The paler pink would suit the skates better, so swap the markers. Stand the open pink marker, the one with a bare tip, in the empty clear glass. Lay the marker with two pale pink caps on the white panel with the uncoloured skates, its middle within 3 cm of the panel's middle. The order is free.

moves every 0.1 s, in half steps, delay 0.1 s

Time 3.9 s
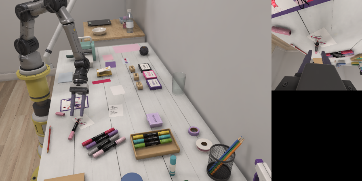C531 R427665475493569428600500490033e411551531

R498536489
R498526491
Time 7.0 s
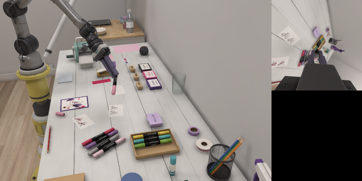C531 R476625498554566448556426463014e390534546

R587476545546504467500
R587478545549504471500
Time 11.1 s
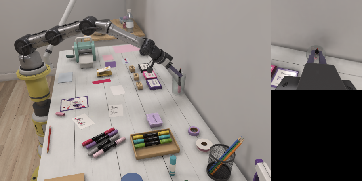C531 R553647536568571518529497404014e442580539

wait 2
R500502500500500500510
R500502500500500500508
hold
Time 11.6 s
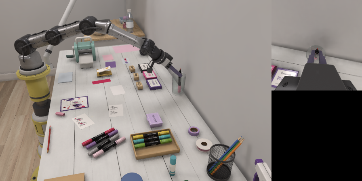C531 R553647536568571518529497404014e442580539

hold
hold
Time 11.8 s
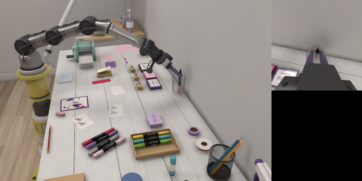C531 R553648536568571518529497404022e442580539

R500498500
hold
hold
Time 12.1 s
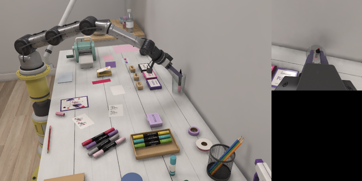C531 R553648536568571518529497404022e442580539

R492484498
R483468494
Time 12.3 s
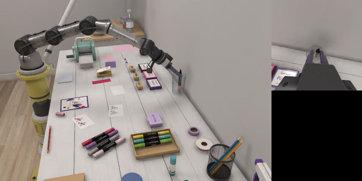C531 R553648536568571518529497404022e442580539

R470450486
R456442476502500502500
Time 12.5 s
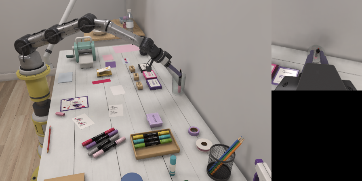C531 R551644536568571518529497404022e441575538

R441440461509500506500
R430452446518498512500
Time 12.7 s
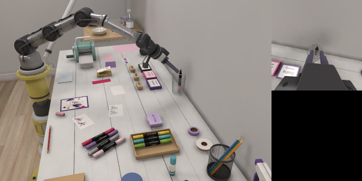C531 R546638533568571518529497404022e437568537

R426468433524496513500
R425482427526490512500
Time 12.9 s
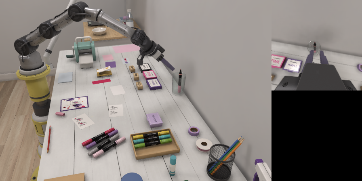C531 R539632527565572523529504404022e433561533

R426494423523482509500
R429500422517478506500
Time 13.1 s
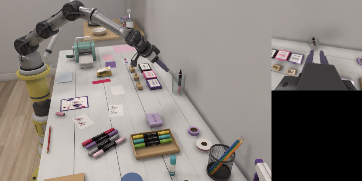C531 R531630519561573532532515406022e429560525

R431506420512476502500
R431508418508476500500
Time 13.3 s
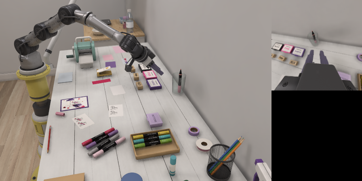C531 R523630510556571542539522411022e427562517

R431514418504478499500
R431516418501480496500
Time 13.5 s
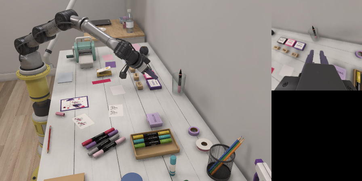C531 R517630503553570548545524414022e425567510

R432520416497482493500
R432522416495484493500
